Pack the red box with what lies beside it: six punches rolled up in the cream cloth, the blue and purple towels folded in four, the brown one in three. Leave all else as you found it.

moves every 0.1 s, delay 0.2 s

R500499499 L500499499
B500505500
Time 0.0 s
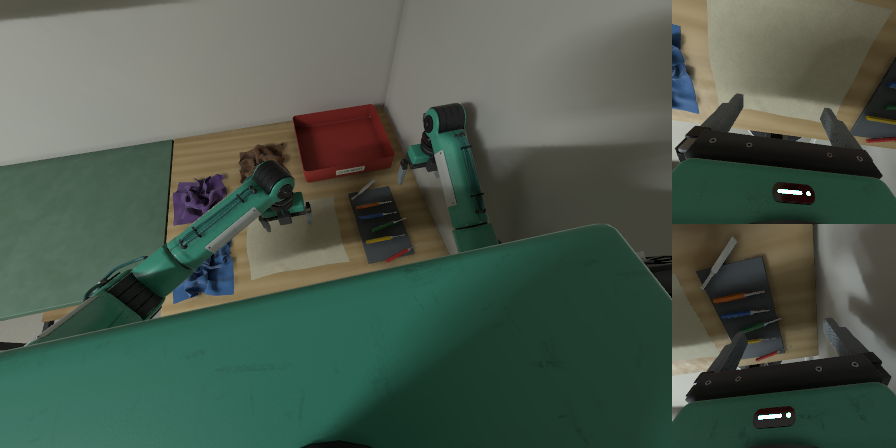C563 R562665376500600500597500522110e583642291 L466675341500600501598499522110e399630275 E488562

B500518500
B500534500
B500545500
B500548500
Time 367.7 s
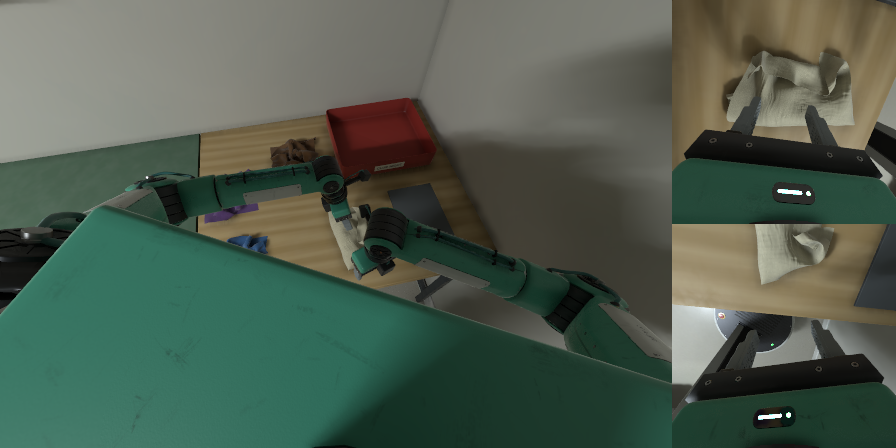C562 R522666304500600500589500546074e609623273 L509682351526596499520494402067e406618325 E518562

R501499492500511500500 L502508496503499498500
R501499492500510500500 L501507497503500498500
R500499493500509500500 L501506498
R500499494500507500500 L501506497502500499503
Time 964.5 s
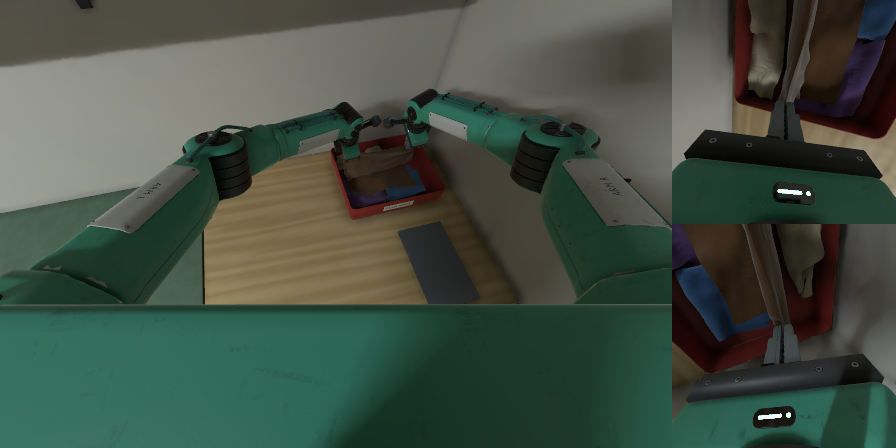C560 R562671428506595531476471593003e590582330 L512670415509594532524529407002e447589330 E500560

R499505502503500501500 L498505501
R498504501503500500500 L498505501502500500500
R499501500 L497502500502500500500
R499499499
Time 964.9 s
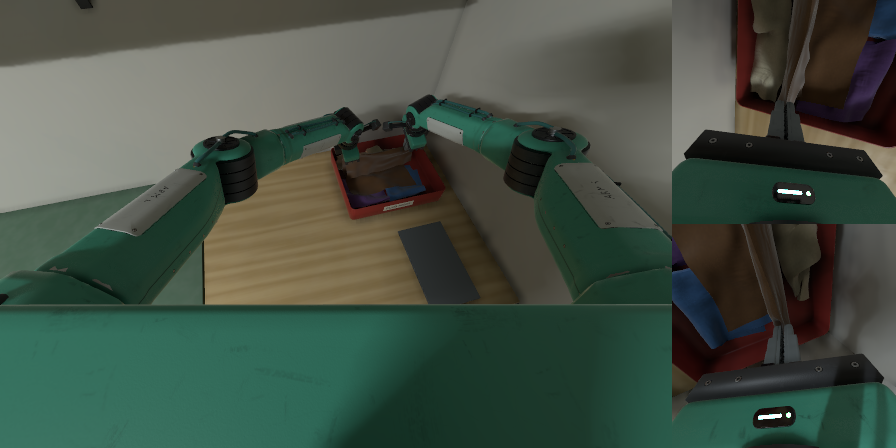C560 R562674430505594535476467591003e588585329 L512673417508593535523533408002e450590329 E500560

hold
hold
hold
hold
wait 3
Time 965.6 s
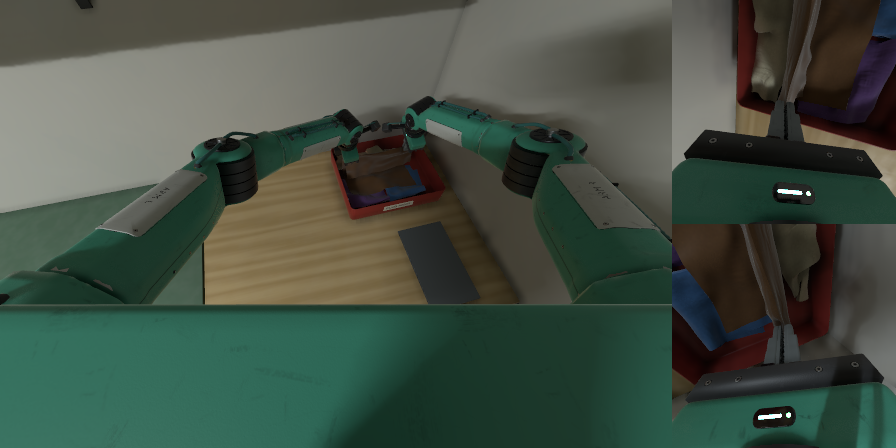C560 R562675431505593536476466591003e587586329 L512674417509593537523534409002e450591329 E500560

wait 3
R499497500 L499497499
R499497501 L498497501
R498497502 L497497502
R498498502500500500500 L497498502500500500500
R498499504 L497499504
R498500504 L497500504
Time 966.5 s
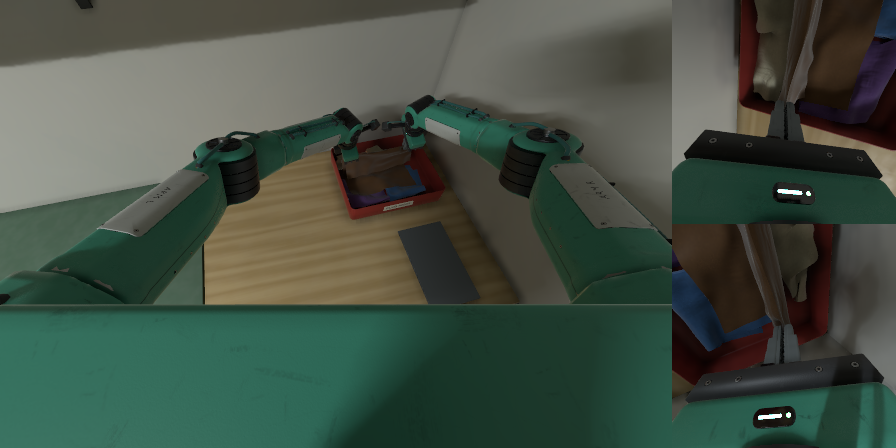C560 R562675432505593536476466591003e586586330 L511674419509593537523534409002e451591329 E500560

R498501503500500499500 L497501503
R498502502 L497502502500500500500
R499503499 L498503499
R500503496 L499503495
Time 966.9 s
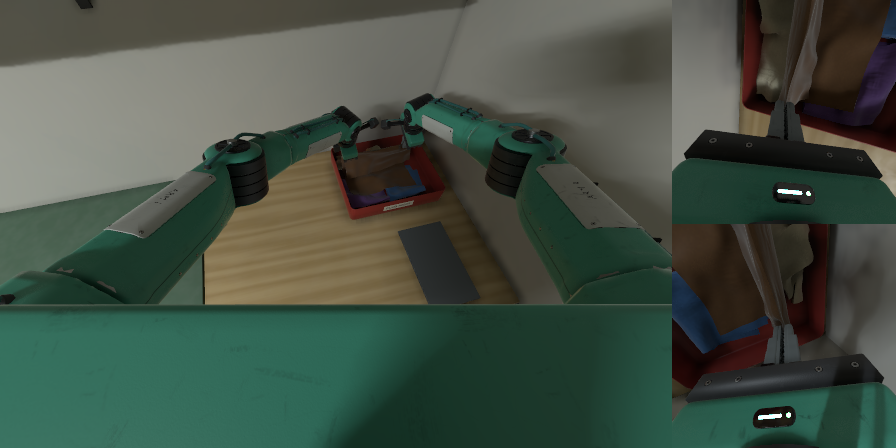C560 R561675434505594535476467591003e580587331 L511674421509593536523533409002e456591328 E500560

R502503493 L499503492500500500500
R502503491500500500500 L499503490499500500500
R502502490 L500503489
R501501489 L500502490
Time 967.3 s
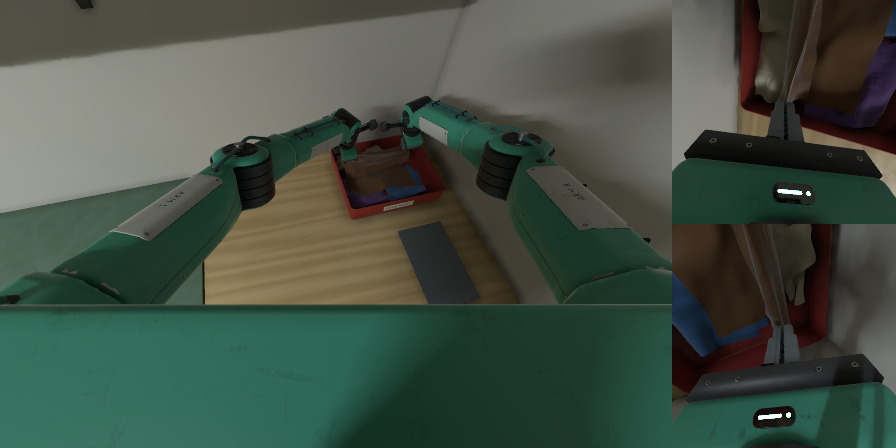C560 R561678434505594535476467591003e578589330 L511676421509593536523533409002e458592327 E500560

R501501489499500499500 L500501490
R501500490 L500500490e497499501
R501500490 L500500490499500500500
R502500490 L501500490
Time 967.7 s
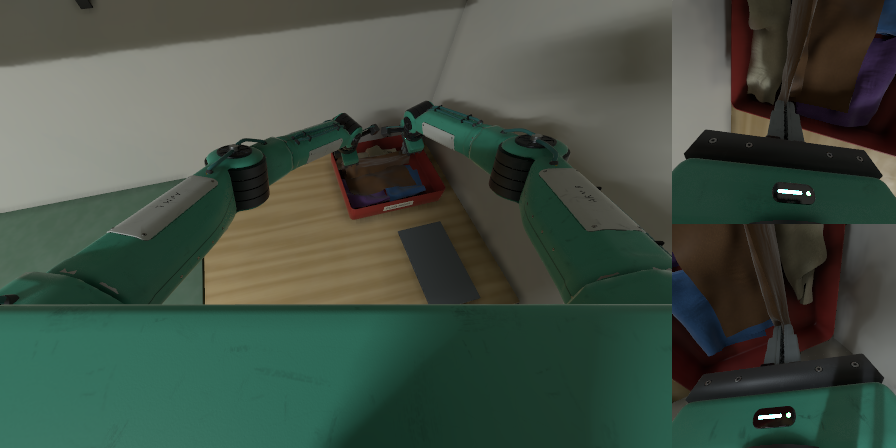C560 R562679430505594534476468592003e583589329 L512678417509593535523532408002e455593327 E500560

R502501490e504499500 L501501489
R502501491 L500501490
R501501491500500500500 L500502491500500499500
R501502491499500500500 L500503490499500499500
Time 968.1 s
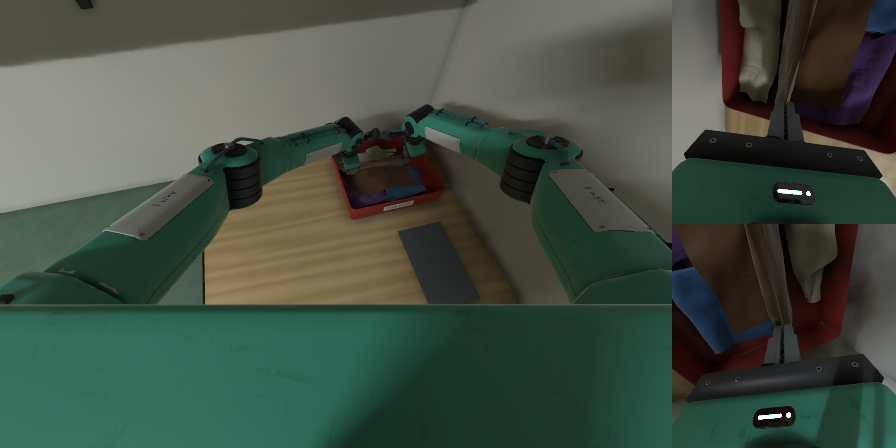C560 R563681427506594534476469592003e588588328 L513679414509594534523531408002e452593328 E500560

R502503491 L501503490
R501503491 L501503491
R501504491500500499500 L500504491
R501504491 L500504491
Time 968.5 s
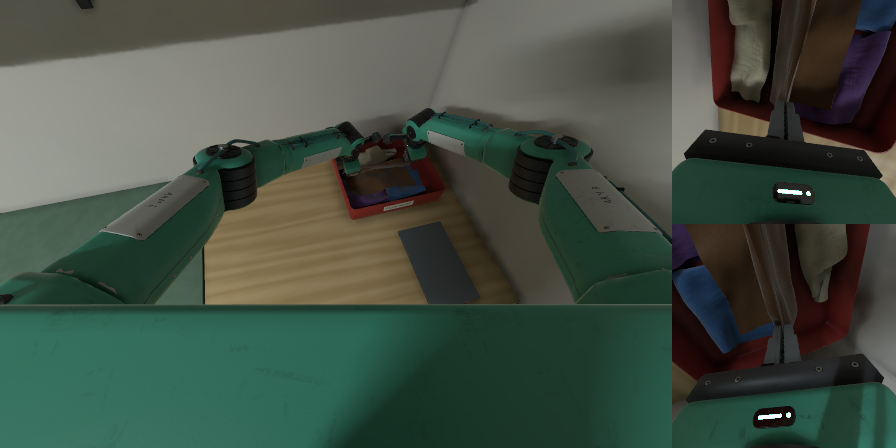C560 R564682424505594533476469592003e591588327 L514681411509594533524530408002e449594328 E500560

R501504491 L500504492499500500500
R501504492499500500500 L500504492
R501505492 L501504492
R501505493 L500505492
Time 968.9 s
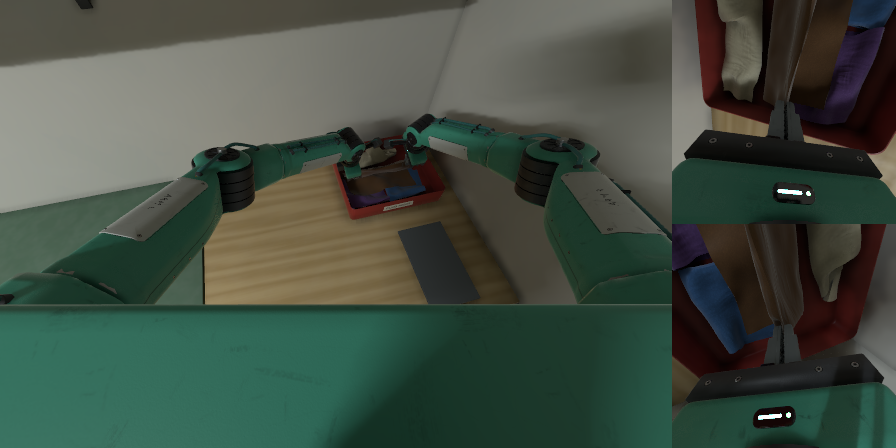C560 R565684421506594533476470592003e594588326 L514683408509594533524530408002e448595328 E500560

R501505493 L500505492
R501504493 L500504493
R501504493 L500504494499500500500
R501504494499500499500 L500504494
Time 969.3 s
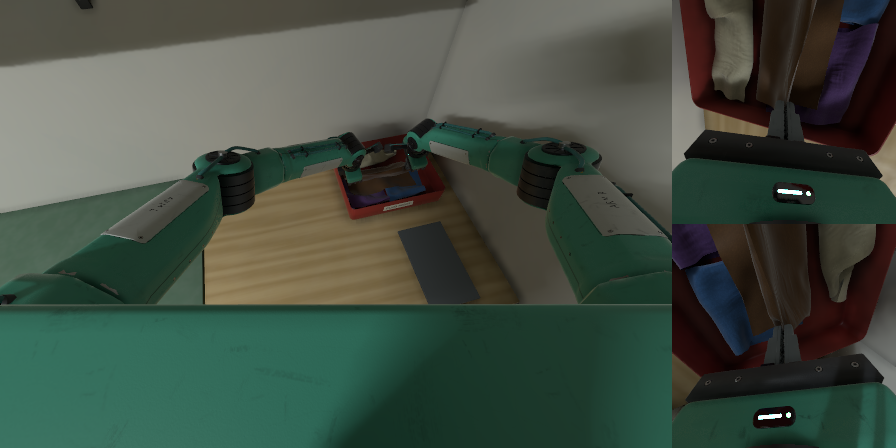C560 R565687418506595531476471593003e595589326 L515686405509594532524529407002e448597327 E500560

R501504495 L500504494
R500504495 L499504494
R500504495 L499504494
R500504495 L499504495
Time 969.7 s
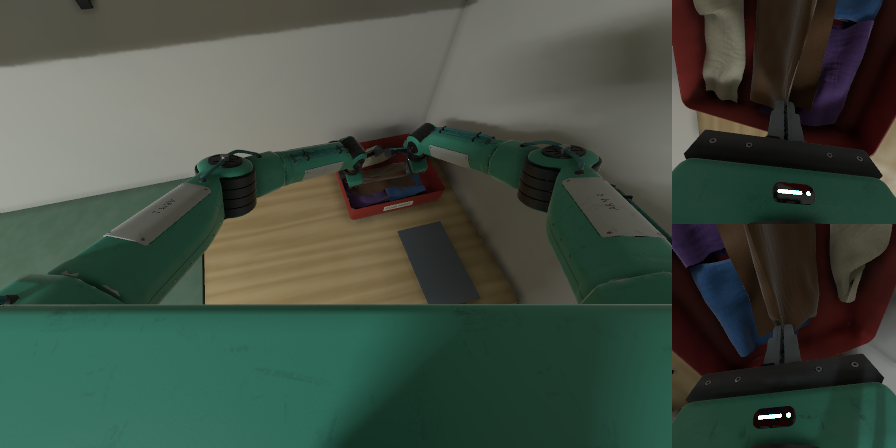C560 R566690416506595530476472593003e595590325 L515688403509595531524528407002e448598326 E500560

R500504495 L499504495500500499500
R500504496 L499504496
R500503496 L499504496
R500503497 L499503496
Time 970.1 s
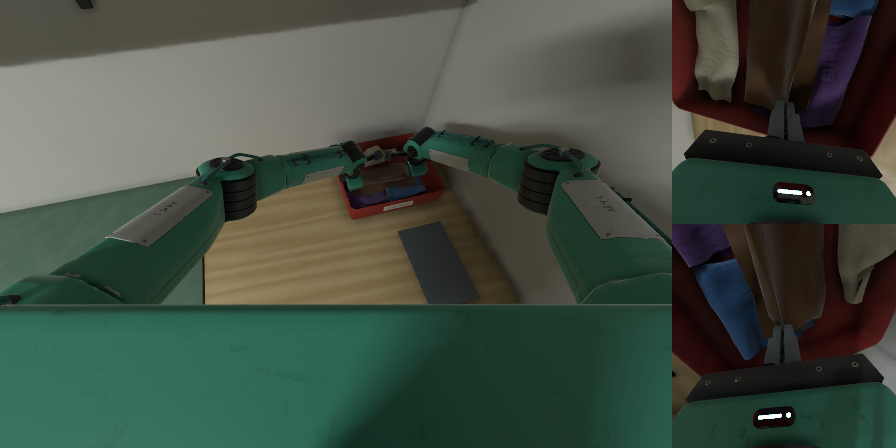C560 R566692415506595530476472593003e596592324 L516691402510595531524528407002e448599326 E500560

R500503497 L499502497
R500502497499501500500 L499502497499500500500
hold
hold
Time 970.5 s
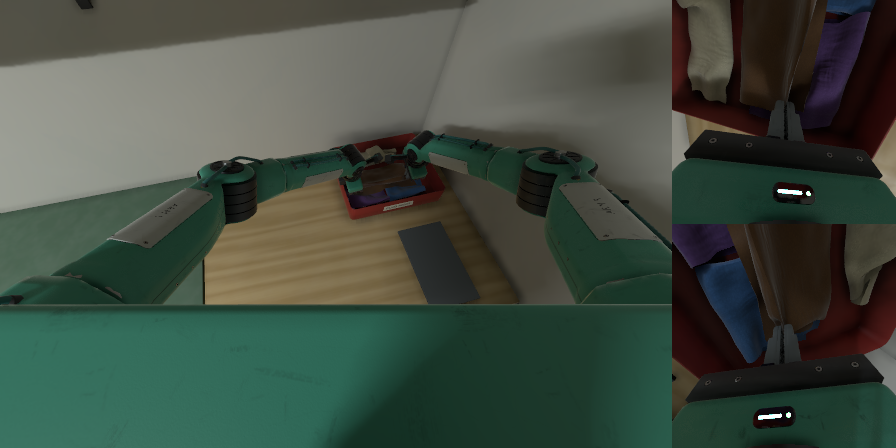C560 R566694414506595530476472593003e596593324 L516693401510594531524528407002e449601325 E500560

hold
R499499498 L499500498
R499501498 L499501498
R499502497 L500502497
R499502497 L500502497
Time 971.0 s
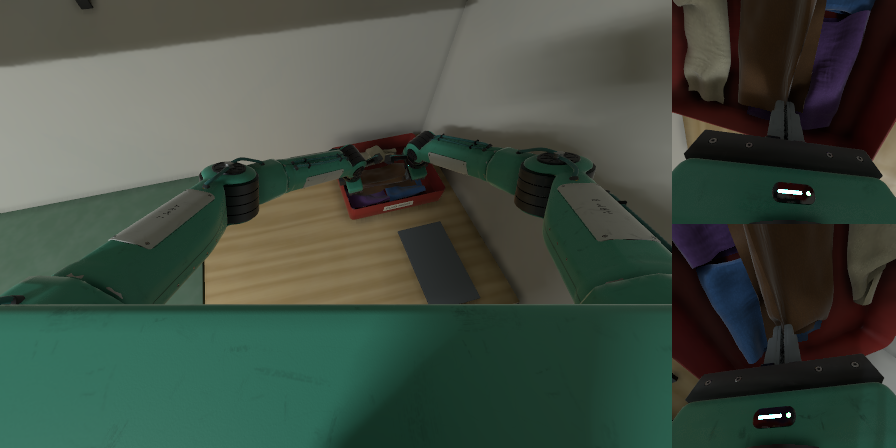C560 R566695414506595529476473593003e595593324 L516694401510595530524527407002e450601325 E500560

R500502498
R500501498501500500510 L499501498501500500510
R499499497501499500509 L499499497
R499497496500499500507 L500497496500500500512
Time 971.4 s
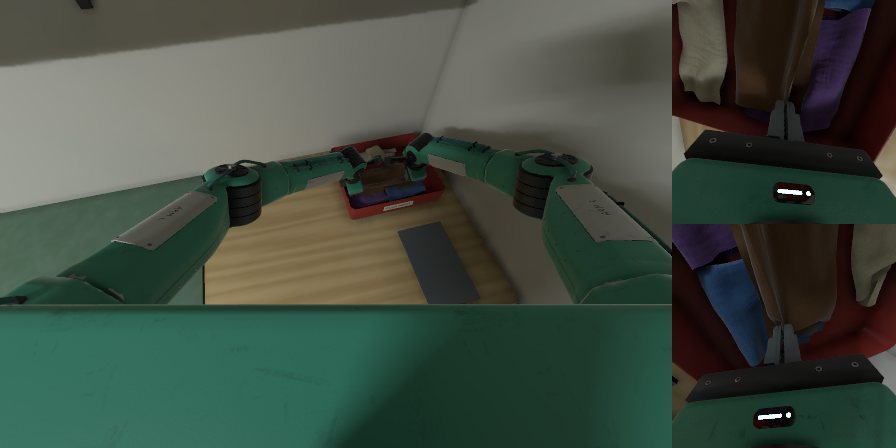C560 R566696413506595529476473593003e594594324 L516695400510595530524527407002e450602324 E500560

R499496496 L500495497
R500496497500500500512 L499496497500500500506
R500496496 L499496496e502497502
R499495496500501500506 L499497496500500500506
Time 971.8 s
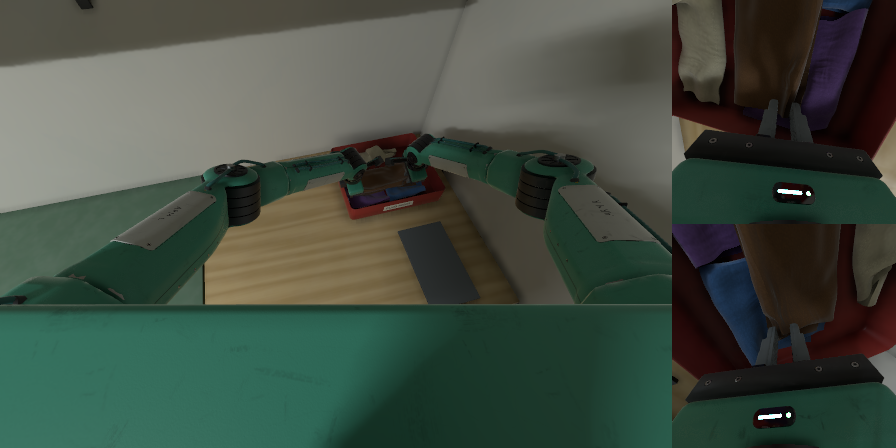C560 R566696412506595530476473593018e596594323 L517695399510595530524527407018e450602324 E500560

R499496496e498497503 L499496496
R499496496 L499496496
R500492494500500499500 L500493494
R501490492499499499500 L501490492499500500500
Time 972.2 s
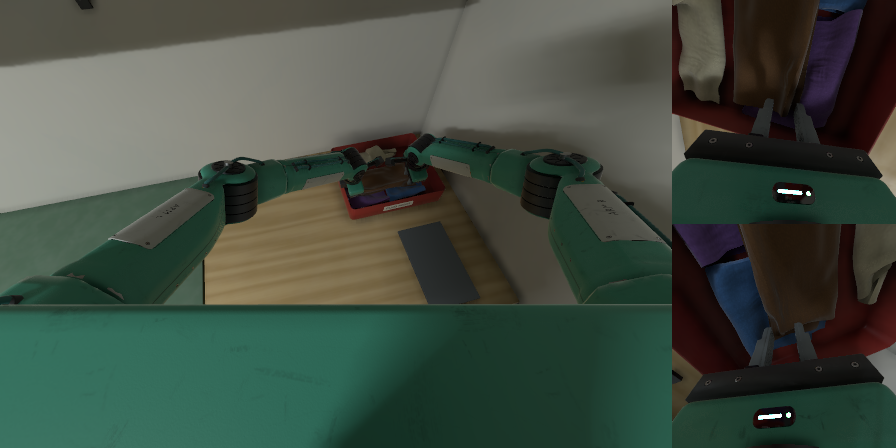C560 R567695411506595530477473593030e597592323 L517694398510595530524527407030e448600325 E500560

R502487490498500499500 L502487490498500499500
R502485489497500499500 L502485489497500499500
R501482490495500499500 L501483490495500499500
R499480491494500499500 L500479491494500498500
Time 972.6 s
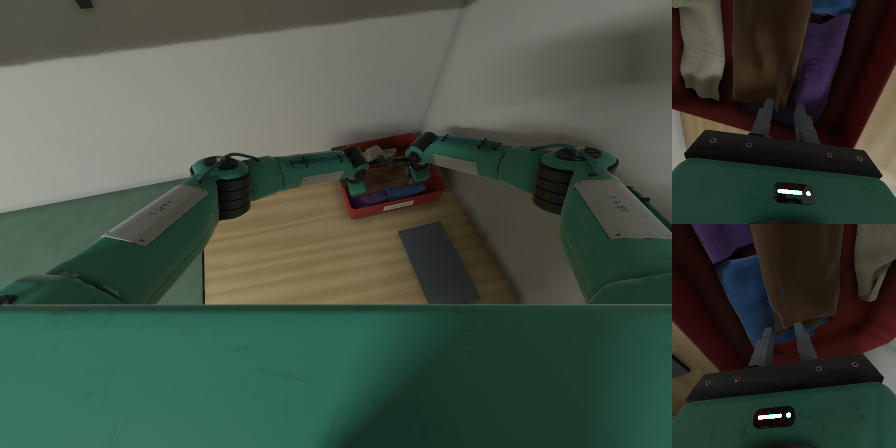C560 R567691409507596528476474594030e601589323 L517690396510595529524526406030e445599326 E500560

R498477494493500498500 L498477494493500498500
R497475497493500498500 L496476497493500498500
R495477500 L496478500e497488505
R495480502498500500500 L495480502498500499500
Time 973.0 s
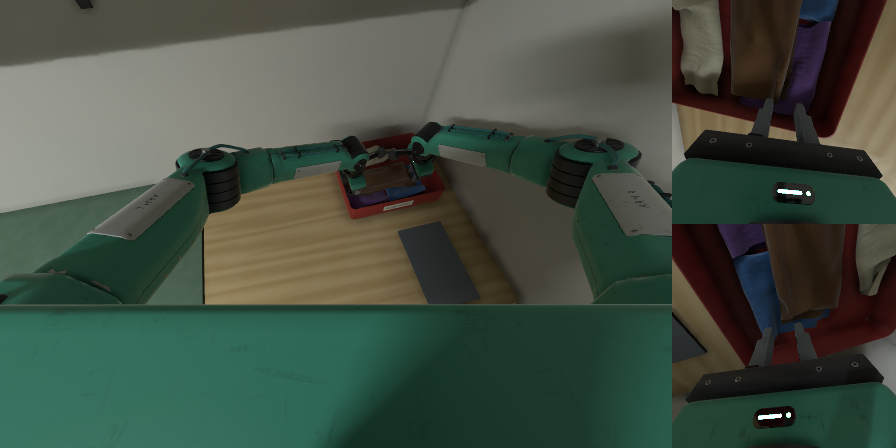C560 R568683406509597520475482595030e604584324 L517682393512597521524518405030e440595328 E500560

R495482504 L494481504
R494481506499500500500 L493480506
R494479508499500499500 L492479509499500500500
R493479510 L490480510
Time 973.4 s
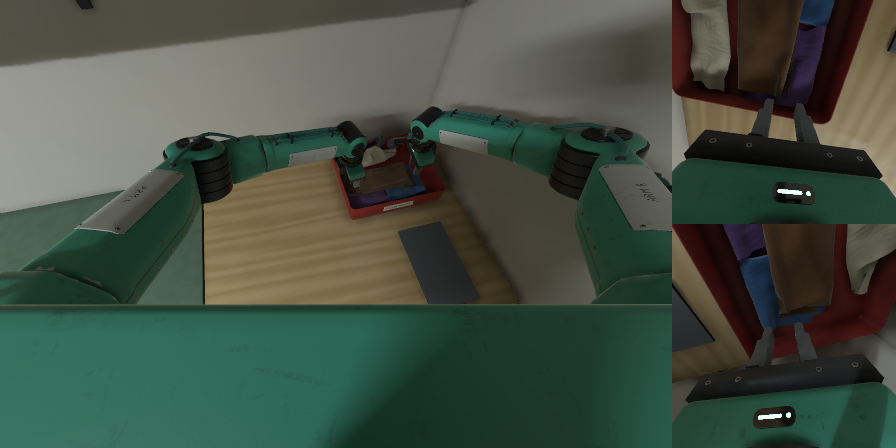C560 R566676407510598516475487596030e604580325 L516675393514598517525513404030e437591330 E500560

R492480511e485492509 L490481510
R492481512499500500500 L489481511
R492482512 L489483511499500499500
R491483512 L489484511
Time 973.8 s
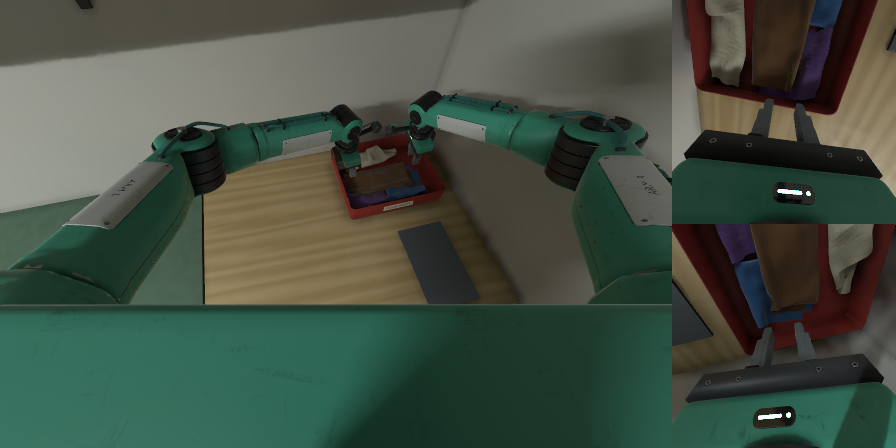C560 R563667411510598515475488596030e600577327 L512666398514598516525512404030e435587332 E500560

R493485512 L491485511499500500500
R494488510499500499500 L492488510
R496493505 L495493505
R497496500500500500500
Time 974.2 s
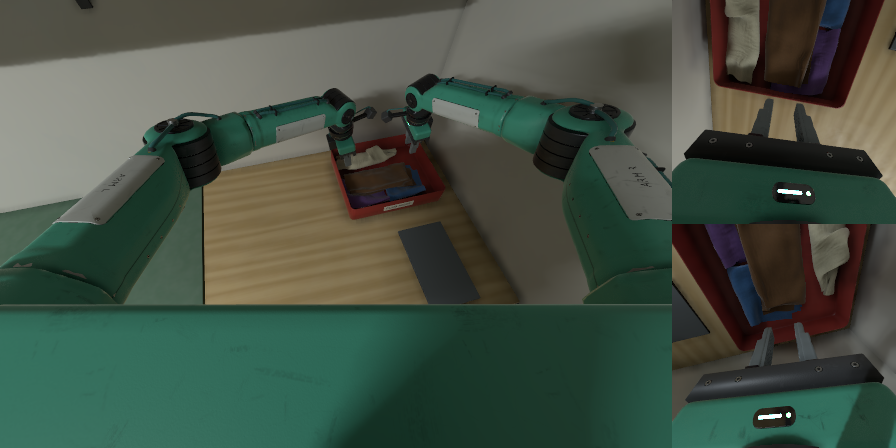C560 R561660417510599514475489596030e595574330 L509659404514598515525511404030e434584333 E500560

R500498498
hold
hold
hold
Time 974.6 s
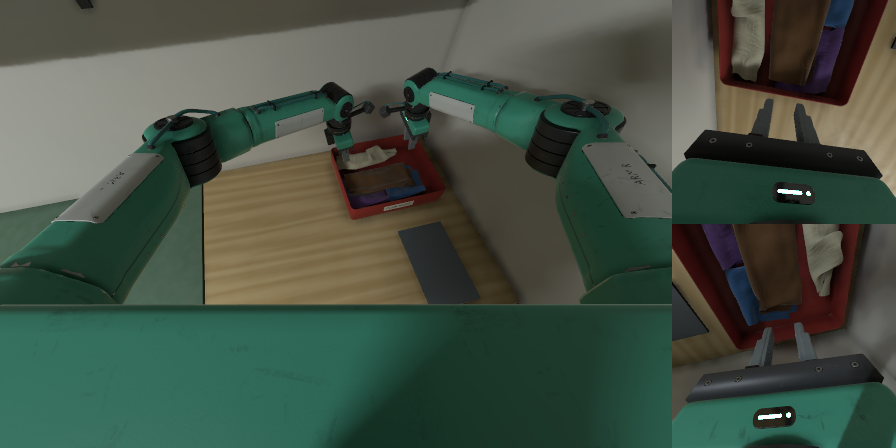C560 R560659419511599513475490596030e592574331 L507658405514598514525510404030e434583333 E500560

R494496497500500500503 L493496496500500500503
R489492494500500500507 L488492493500500500506
R485489492499500500500 L484489490499500500500e483494501
R484489490499500501511 L483489488499500500505e482493501
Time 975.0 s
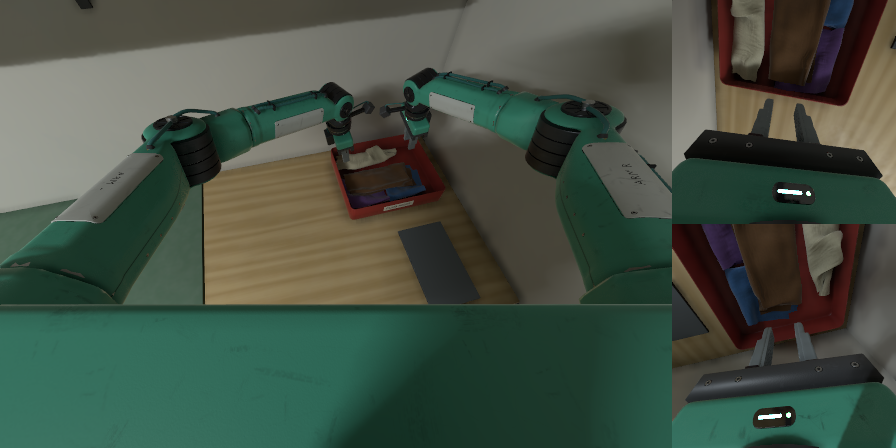C560 R560659419511599513475490596030e592574331 L507658405514598514525510404030e433583333 E500560

R481488488 L480489487
R481488487499500501514 L479489485499500501506
R478488486e495493503 L477488483498500501500
R477488484499500501506 L476487481498500501506
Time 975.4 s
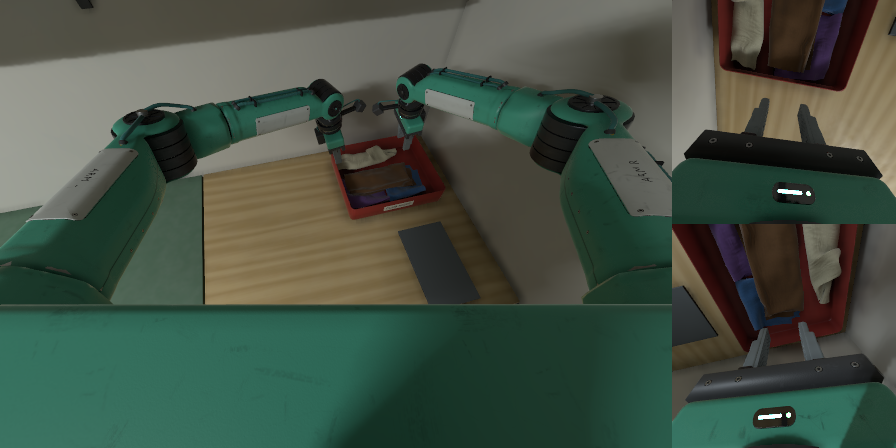C560 R553655415510599512475491596041e593572331 L500654401514598514525510404041e423580333 E500560

R475487482498500501500 L474488480
R475488480498500501506 L473488478499500500506
R474488479 L472490476498500501500
R474488478499500501507 L472490475498500501507e471492491
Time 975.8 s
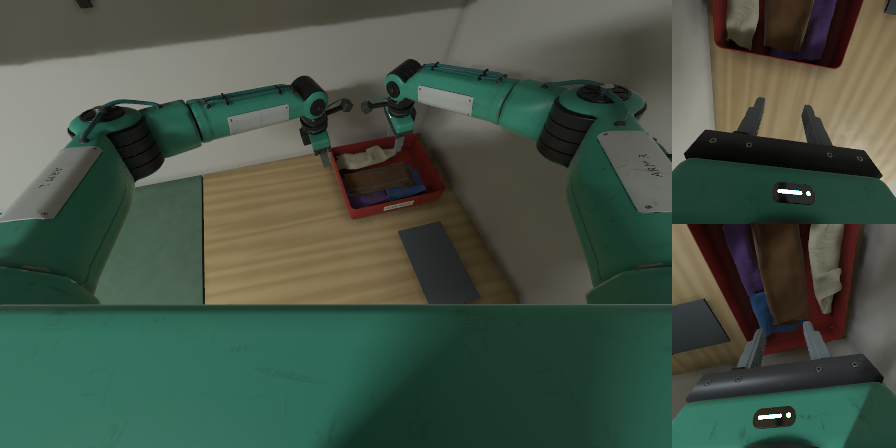C560 R543650409508599510475492597053e594568332 L490648393512599512525508403053e410577331 E500560

R474489477498500502500 L472491474498500501500
R474490475498500502507 L472491473498500501507
R474491474498499502500e495497502 L472492472498500501500
R474492473498499501507e494496502 L472492472498500501507
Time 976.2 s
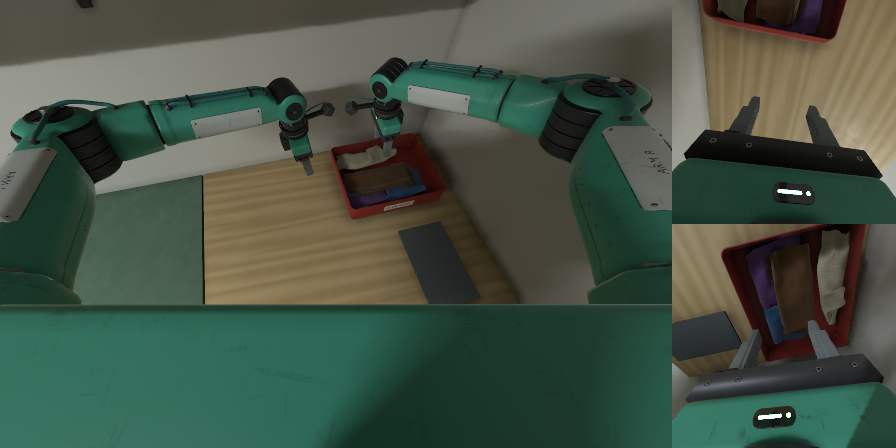C560 R532645400507599508475493597066e594566332 L478644383511599510525507403066e395574326 E500560

R475493473498500501500e492497503 L472493471
R476494473498500501506 L473494471498500501507
R477494472498500501500 L473495471498500501500
R478495472498500502507 L474496472498500501506
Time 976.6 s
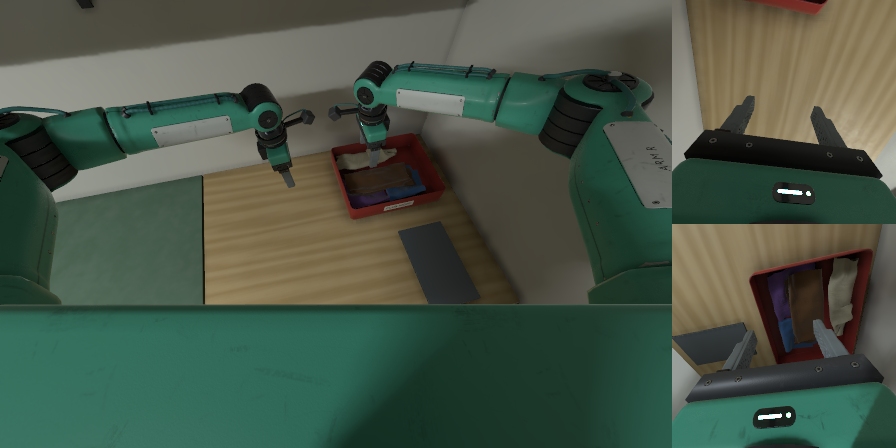C560 R521642389505600506475496597080e593564333 L466642372510599508525505403080e382571319 E500560

R479496473 L476497472498500501500
R480497473499500501505 L477497472498500501506
R481497474499500501500 L478497474
R483497475498500501505 L479497475499500501504e481492482
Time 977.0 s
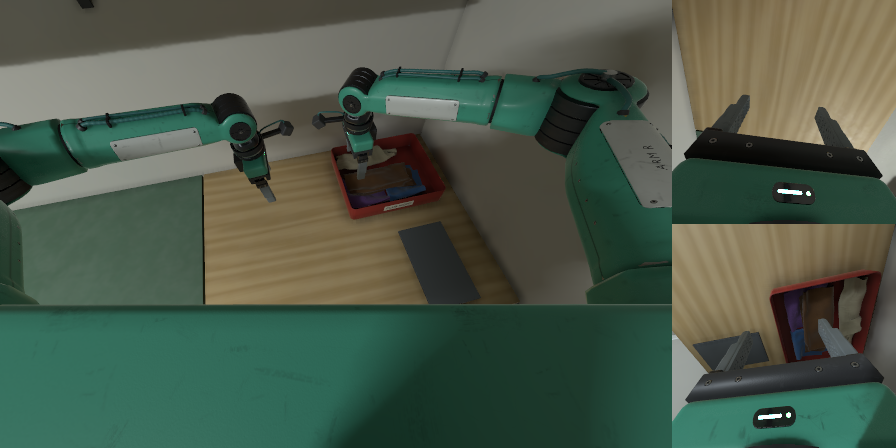C560 R512640378503600504475497597093e591564334 L455640360509599505525503403093e371570310 E500560

R484498477498500501500 L481498476498500501500e483493483
R486498479499500501504 L483498478498500501504
R487499480499500501500e493499502 L484499480
R489499481499500501503 L486499482499500501503
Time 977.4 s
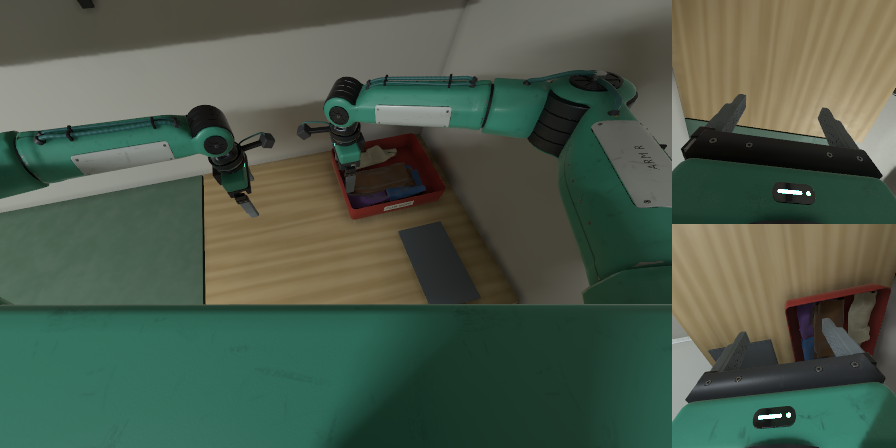C560 R504639368502600502475499597103e589565335 L446639350508600504525502403103e362567302 E500560

R491499484499500501500 L488499484
R493499487 L491499487
R496499492 L495499492
hold
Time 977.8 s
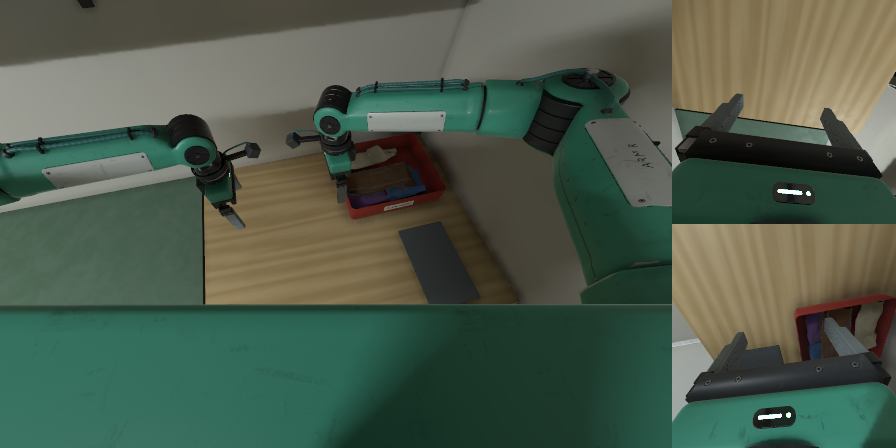C560 R499639360500600500475500597110e586565335 L439639342507600502525500403110e356566294 E500560

hold
hold
hold
hold
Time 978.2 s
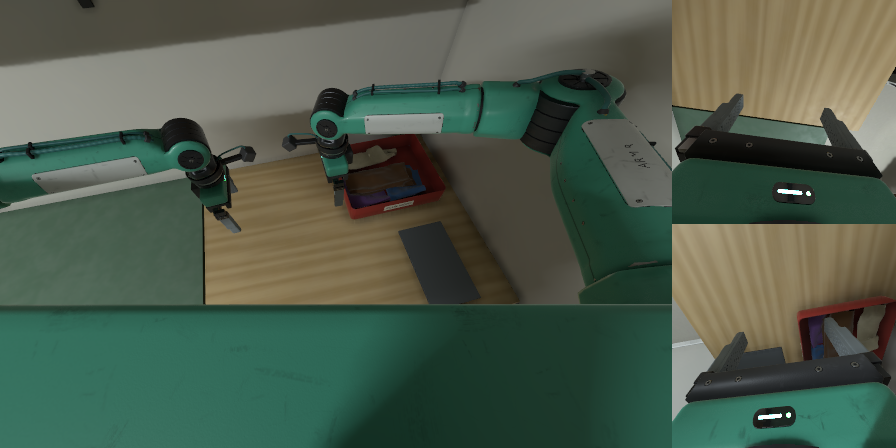C560 R497639359500600500475500597110e586565335 L438639341507600502525500403110e355566293 E500560

R502499499 L503499499
R503499499
hold
hold
hold
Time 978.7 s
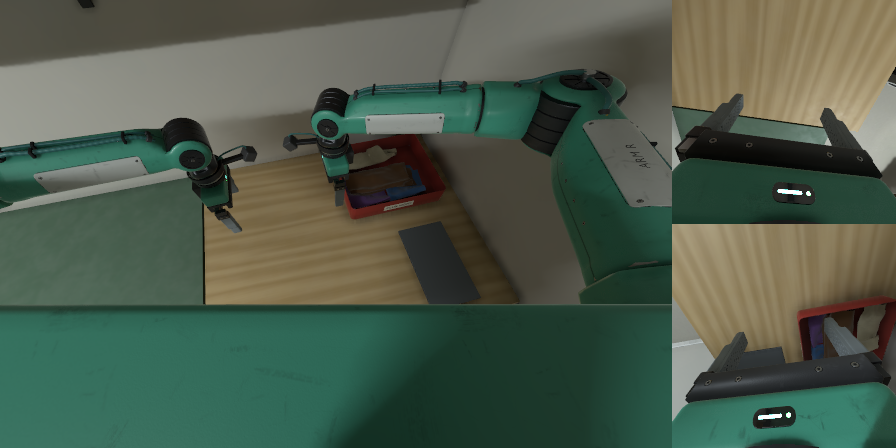C560 R498639359500600500475500597110e586565335 L438639341507600502525500403110e355566293 E500560

hold
hold
hold
hold
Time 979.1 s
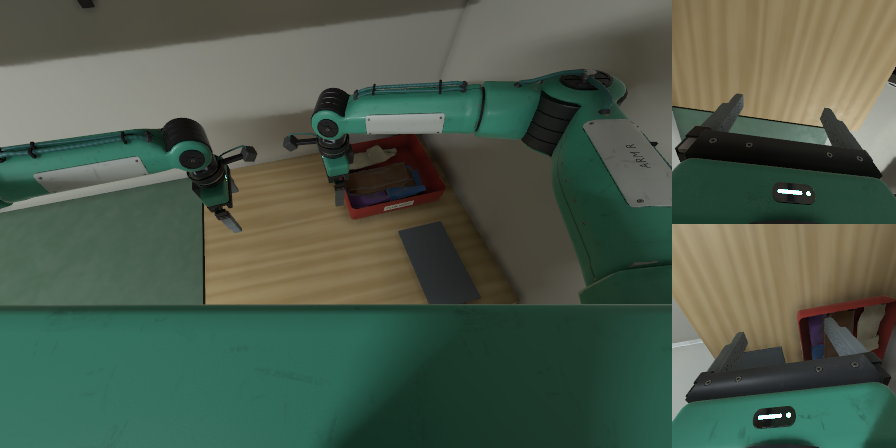C560 R498639359500600500475500597110e586565335 L438639341507600502525500403110e355566293 E500560

hold
hold
hold
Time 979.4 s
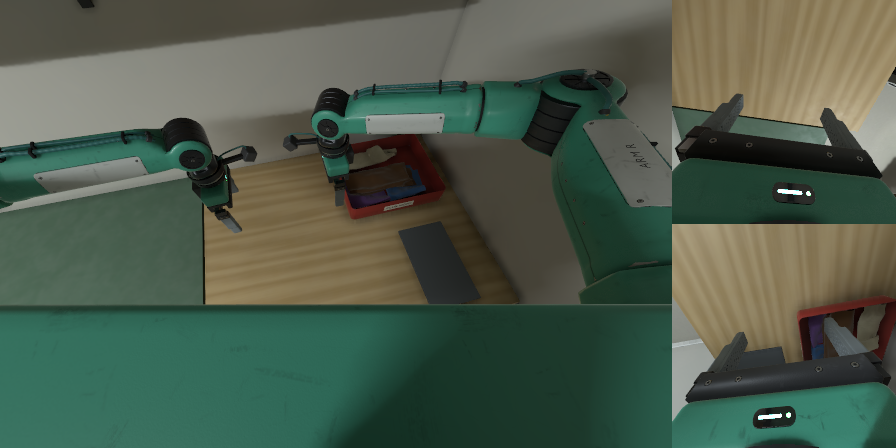C560 R498639359500600500475500597110e586565335 L438639341507600502525500403110e355566293 E500560

hold
hold
hold
hold
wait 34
done
